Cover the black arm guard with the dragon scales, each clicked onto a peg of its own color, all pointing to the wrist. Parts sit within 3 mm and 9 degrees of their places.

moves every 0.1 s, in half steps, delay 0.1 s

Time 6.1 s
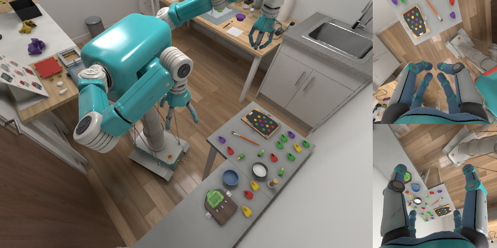C556 R491630351499600500552500586126t500427623i572500623m500572623r428500623e438608319 L579613426500600501448501415018t500516623i516500623m500484623r484500623e541587485

B512491443
R497496500 B513488442
B513486441
B513484441
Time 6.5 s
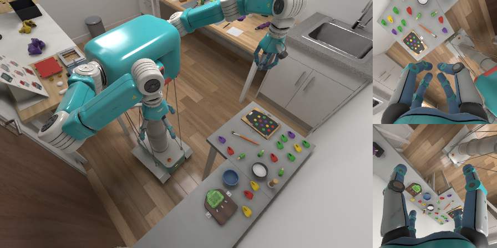C556 R473631338499600500570500572126t500427623i572500623m500572623r428500623e414608319 L575613392500600501430501428018t500516623i516500623m500484623r484500623e551587459

B513481442
B513478441
L499498498 B513475440
B514472441
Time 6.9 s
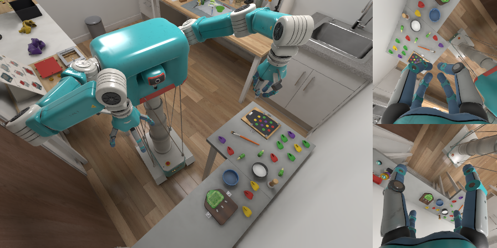C556 R453631330499600501585500553126t500427623i572500623m500572623r428500623e391608326 L565613358500600501415501447018t500516623i516500623m500484623r484500623e557587428

R497498500 B515470443
B515467446
B515464449
B516462455
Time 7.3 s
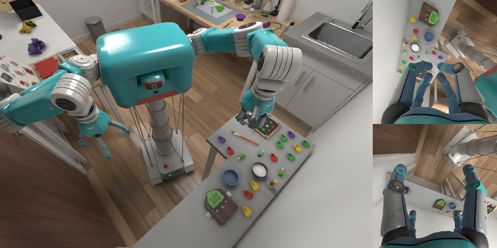C556 R431631327500600501595500532126t500427623i572500623m500572623r428500623e369608338 L546614328501600501405501468018t500516623i516500623m500484623r484500623e555587398

B517460460
B516458464
R502498499 B515457470
B513455479
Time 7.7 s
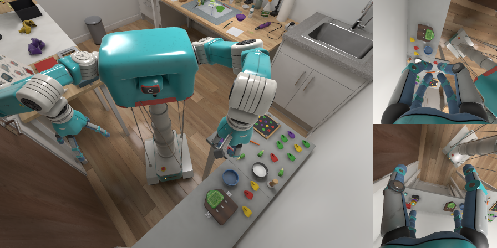C556 R414631327500600501599500515126t500427623i572500623m500572623r428500623e355608349 L527614308501600500401501486018t500516623i516500623m500484623r484500623e548587374

L503496503 B511453487
B509452495
B507451504
L499496506 B505450513
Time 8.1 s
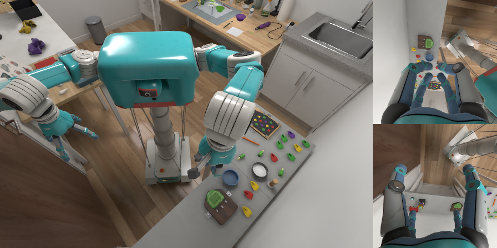C556 R405631327500600501600500505126t500427623i572500623m500572623r428500623e348608356 L517614297501600501400501495018t500516623i516500623m500484623r484500623e543587360

hold
R503496503
hold
hold
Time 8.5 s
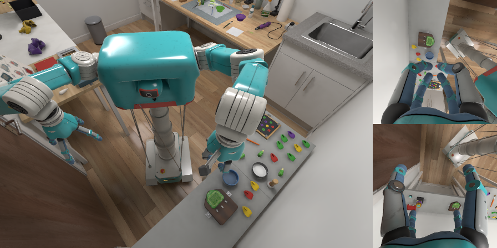C556 R410631325500600501600500510126t500427623i572500623m500572623r428500623e350608351 L523613300501600500400501491018t500516623i516500623m500484623r484500623e546587363

hold
hold
hold
hold
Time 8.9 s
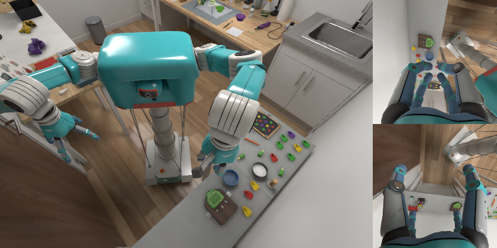C556 R408631326500600501600500507126t500427623i572500623m500572623r428500623e349608354 L520614298501600500400501493018t500516623i516500623m500484623r484500623e544587361

hold
B500500500
L501500502
L503508500500496500500
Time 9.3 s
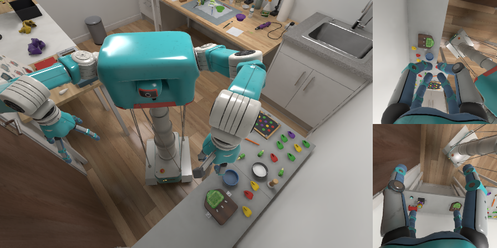C556 R407631326500600501600500507126t500427623i572500623m500572623r428500623e349608354 L519614298501600500400501494018t500516623i516500623m500484623r484500623e544587361

L514522499500490497500
R504496502 L521544491502484496500e520530489
L525562487502480493500e524544485
R500498500 L529576484502474493500e527550486
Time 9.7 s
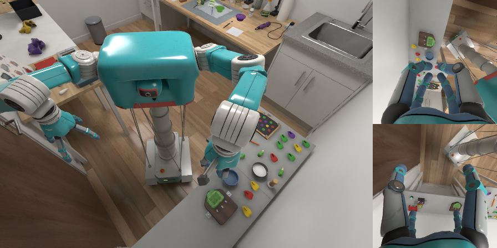C556 R408630326500600501600500507126t500427623i572500623m500572623r428500623e349608354 L523621297503600501401503484018t500516623i516500623m500484623r484500623e547590360

R497498503 L531590485499470493500e534560485
L535600486496466493500e541572487
L542608488495460491500e546582493
L548612492492456491500e548582499
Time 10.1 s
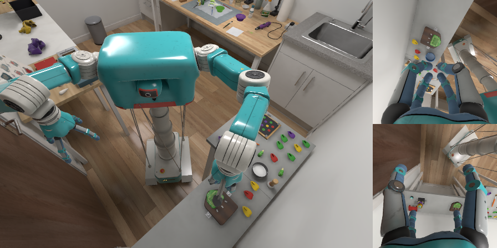C556 R408631326500600501600500507126t500427623i572500623m500572623r428500623e349608354 L530641293508600502408508462018t500516623i516500623m500484623r484500623e554603357

L549614496488456492500e553586508
L551612502484454493500e554592512
Re500498500 L552606506479452494500e555592522
L553598511478450495500e551586528
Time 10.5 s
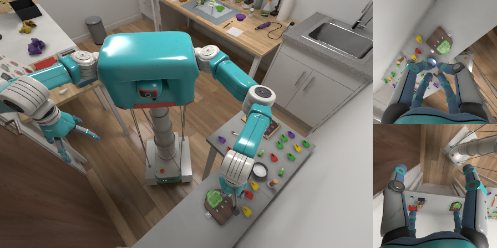C556 R408630326500600501600500507126t500427623i572500623m500572623r428500623e349608354 L541666292514599496426508433018t500516623i516500623m500484623r484500623e565621357

L554592515476452496500e549584535
L554578518475452498500e546578540
L551566520474454500500e541570544
L549556522474458500500e537566548
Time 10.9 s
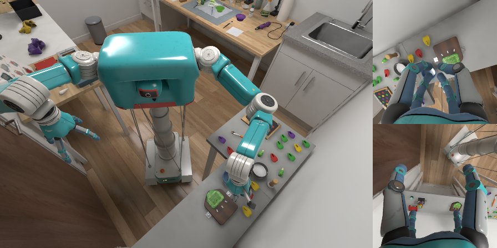C556 R408631326500600501600500507126t500427623i572500623m500572623r428500623e349608354 L553685294520597484455495411018t500516623i516500623m500484623r484500623e576639365

L545546520476462499500e530558545
L541536521479466499500e526546541
L534526519480472501500e523534538
L527518517483478501500e518528532
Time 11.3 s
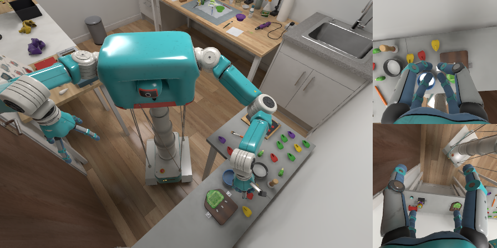C556 R408631326500600501600500507126t500427623i572500623m500572623r428500623e349608354 L562695298525593474480478404018t500516623i516500623m500484623r484500623e583652374

L521510513487484500500e512520524
L512504508492490499500
R500498503 L505500503
hold
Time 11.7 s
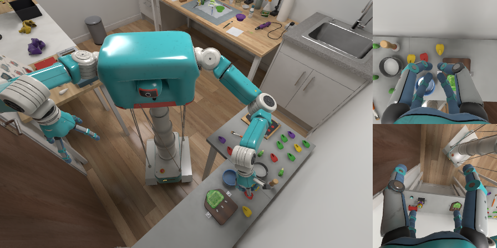C556 R408630326500600501600500507126t500427623i572500623m500572623r428500623e349608354 L566697300528591468491470405018t500516623i516500623m500484623r484500623e586656380

hold
L496516495
L494536487
L493552479
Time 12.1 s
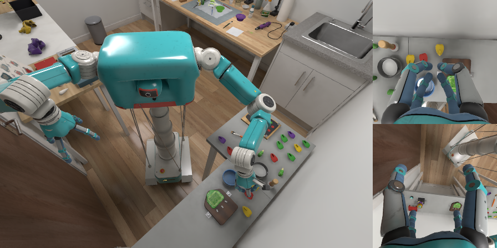C556 R408631326500600501600500507126t500427623i572500623m500572623r428500623e349608354 L566700299528591468490470405018t500516623i516500623m500484623r484500623e585657380

L494560477
L496558480
L500548484
L504534489500500500500
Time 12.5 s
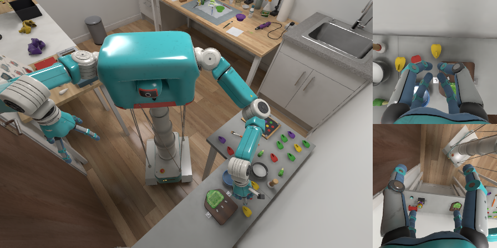C556 R408631326500600501600500507126t500427623i572500623m500572623r428500623e349608354 L565712294528591469490470405018t500516623i516500623m500484623r484500623e580661377

L506526492
hold
L500502500
hold
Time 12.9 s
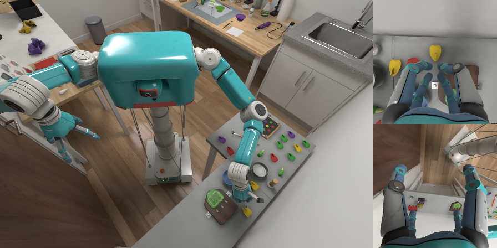C556 R408631326500600501600500507126t500427623i572500623m500572623r428500623e349608354 L566717292528591469490470405018t500516623i516500623m500484623r484500623e578664376

hold
L511510491500498500500
L519526482
L521538478
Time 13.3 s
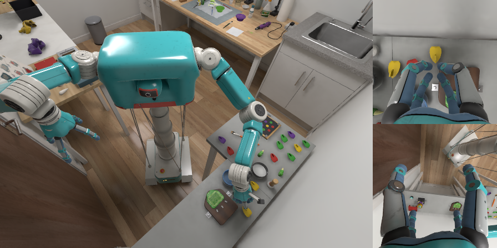C556 R408631326500600501600500507126t500427623i572500623m500572623r428500623e349608354 L567719291529591469491471405018t500516623i516500623m500484623r484500623e577664375

L519538479
L516532484
L511526488
L506520492
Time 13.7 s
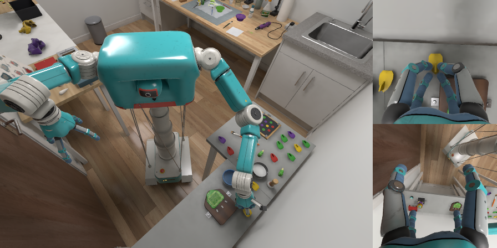C556 R408631326500600501600500507126t500427623i572500623m500572623r428500623e349608354 L571727287528591469491471405018t500516623i516500623m500484623r484500623e573666373

L505514496
L504506499
hold
hold
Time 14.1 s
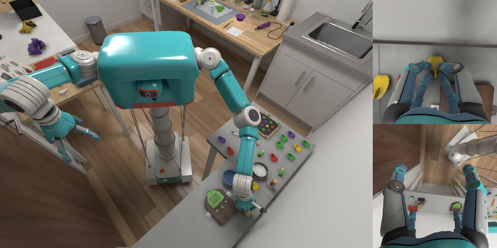C556 R408631326500600501600500507126t500427623i572500623m500572623r428500623e349608354 L572731285529591469491471405018t500516623i516500623m500484623r484500623e570666371

hold
L497498503t500495500i495500500m500505500r505500500
hold
Lt500495500i495500500m500505500r505500500
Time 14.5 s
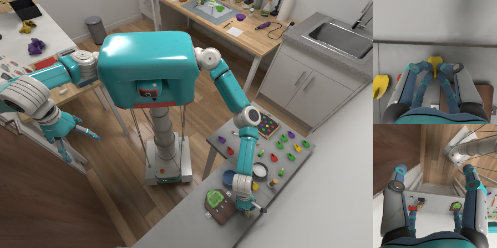C556 R408631326500600501600500507126t500427623i572500623m500572623r428500623e349608354 L572731285528591469491471405015t500514623i514500623m500486623r486500623e570667371

Lt500495500i495500500m500505500r505500500
Lt500495500i495500500m500505500r505500500
Lt500495500i495500500m500501500r501500500
Lt500495500i494500500m500500499r500500499
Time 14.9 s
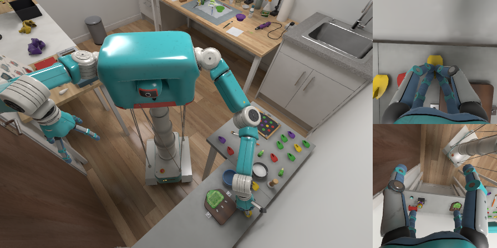C556 R408631326500600501600500507126t500427623i572500623m500572623r428500623e349608354 L571731285529591469491471405005t500508623i509500624m500490624r490500624e570667371

Lt500498499i497500498m500504498r504500498
Lt500497497i494500496m500508496r509500496
Lt500496497i492500495m500510496r511500496
Lt500492495i488500493m500514493r514500493
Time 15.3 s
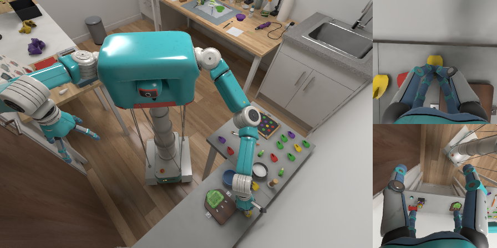C556 R408631326500600501600500507126t500427623i572500623m500572623r428500623e349608354 L571731285528591469491471405003t500507623i507500623m500490623r490500624e570667371

hold
L500492503t500491495i486500492m500516491r516500491
L501472504500502500500t500488492i481500487m500521486r521500486
L503448510500506500500t500487491i480500486m500522485r522500485
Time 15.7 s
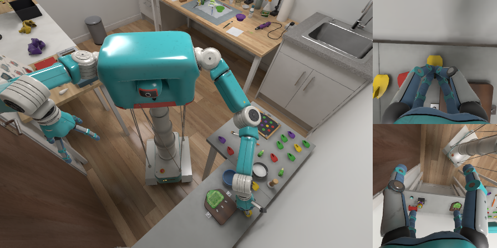C556 R408631326500600501600500507126t500427623i572500623m500572623r428500623e349608354 L571730286528591469491471405001t500506622i506500623m500491623r491500624e570666371

L518436534498516501500
L534438563498524501500
L549454584500528500500t500488492
L551470593501530502500
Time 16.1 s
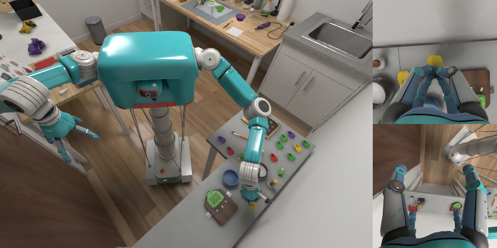C556 R408631326500600501600500507126t500427623i572500623m500572623r428500623e349608354 L576718294524591465479470407000t500505622i506500622m500492623r492500623e582662379

L550484596501532502500
L552488595500532503500
L553490596500530503500
L553490596501530502500
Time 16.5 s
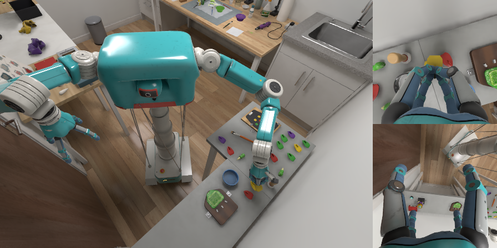C556 R408631326500600501600500507126t500427623i572500623m500572623r428500623e349608354 L588715314514591461458470414000t500505622i506500622m500492623r492500623e599655401

L547490586500526500500
L538492568500522500500
L522496539
L509496514501504502500
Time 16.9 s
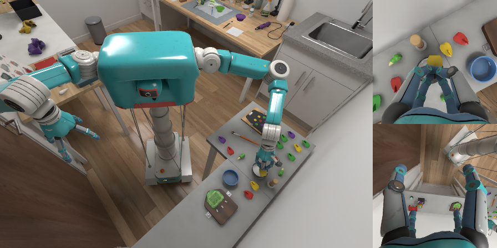C556 R408631326500600501600500507126t500427623i572500623m500572623r428500623e349608354 L597713331507591459443470423000t500505622i506500622m500492623r492500623e606642418

L501498502
L500498500500500500500
B500500501
B498500507
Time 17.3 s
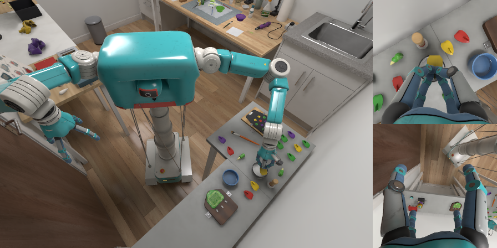C556 R408631326500600501600500507126t500427623i572500623m500572623r428500623e349608354 L597713331506591460443470424000t500505622i506500622m500492623r492500623e607641420

B494500521
L501496504 B490500538
L502496509 B487501551
R501496504 L502496506 B484502561
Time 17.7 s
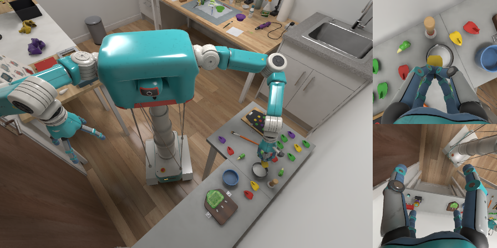C556 R414631326500600501599500514126t500427623i572500623m500572623r428500623e352608350 L602713344509591460448470420000t500505622i506500622m500492623r492500623e606641430

R502498499 B482503572
L501498502 B480504582
R501498502 B480506585
B481507588
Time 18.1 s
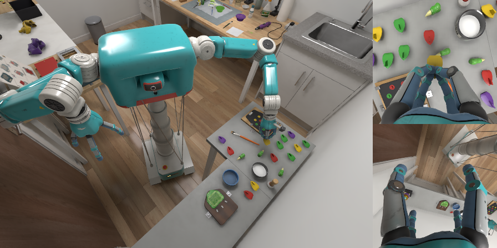C556 R429630327499600501595500530126t500427623i572500623m500572623r428500623e364608341 L612713377516591462462470412000t500505622i506500622m500492623r492500623e602640461

R502498499 B483509588
B484510579
B486511565
L499496498 B489514548
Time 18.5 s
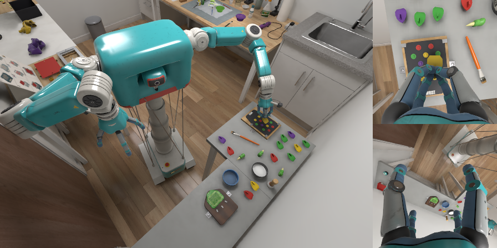C556 R448630329499600501588500547126t500427623i572500623m500572623r428500623e381608332 L618713411522591466479470407000t500505622i506500622m500492623r492500623e592640493

L500498497 B493515530
R500500497
R497500497 L501500494
L496496498
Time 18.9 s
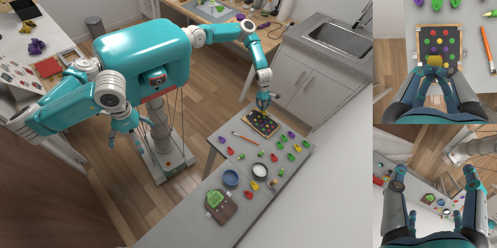C556 R455631329499600501585500553126t500427623i572500623m500572623r428500623e390608327 L620714423524591467485470406000t500505622i506500622m500492623r492500623e586640506

R495494507
hold
hold
hold
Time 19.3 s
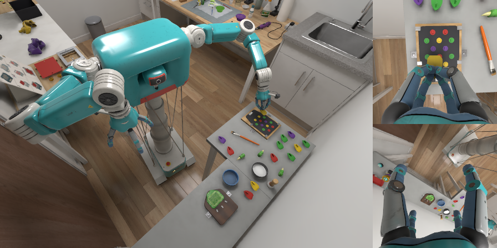C556 R454630330499600501585500553126t500427623i572500623m500572623r428500623e389608327 L619713423524591467485470406000t500505622i506500622m500492623r492500623e586641506

hold
L500496503
L500498503t500489493i482500488m500521487r520500487 B500500500
L495504509t500490494i484500490m500518489r518500489
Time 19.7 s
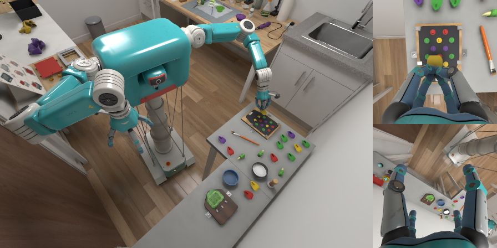C556 R454630330499600501585500553126t500427623i572500623m500572623r428500623e389608327 L619713423525591467485470406000t500505622i506500622m500492623r492500623e586641506

L490512516500498500500t500491495i486500491m500517490r516500490
L488518517t500492495m500516490r515500491
L493520511500498500500i487500492m500515491
L498516504t500493496i488500493r514500492
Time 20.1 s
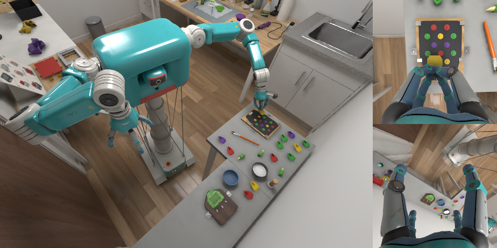C556 R454630330499600501585500553126t500427623i572500623m500572623r428500623e389608327 L618717426525591467486470406000t500506622i506500623m500492623r491500623e586640508

Lm500514492
Li489500493
Lr513500492
L498498501t500493496r513500493
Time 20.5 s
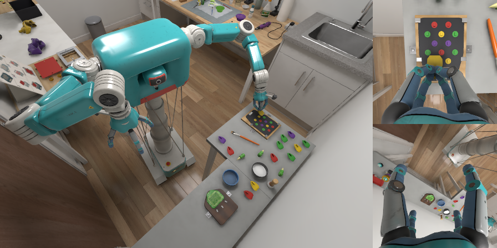C556 R454631330499600501585500553126t500427623i572500623m500572623r428500623e389608327 L618718426525591468487471405001t500506622i506500623m500492623r491500623e585642508

L497504503m500513492
L494514505500498500500
L492520506m500513493
L495522504500498500500i489500494
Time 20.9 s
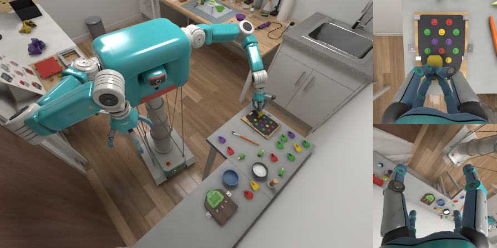C556 R454631330499600501585500553126t500427623i572500623m500572623r428500623e389608327 L617721427525591468487471405001t500506622i506500623m500492623r491500624e585643508

L498520504
L500518503
L501512502
L498508501
